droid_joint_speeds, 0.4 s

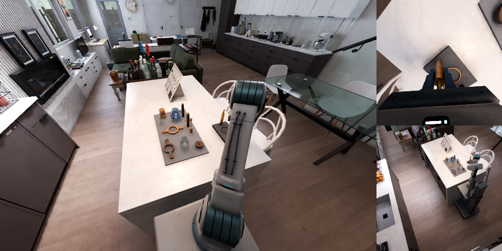R joints 36 40 -7 86 5 54 -10, 496 -379 111, -1 0 -100, 58 82 0, 22. Torso joints 605. Base. Head -19 42. Camera 3 123 713, 70 -24 -67, -32 -95 0

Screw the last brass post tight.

[-0.32, 0.04, -0.49, 0.02, 0.40, 0.03, 1.78, 1.00, 0.000, 0.000, 0.000, 0.000, 0.00, 0.00]
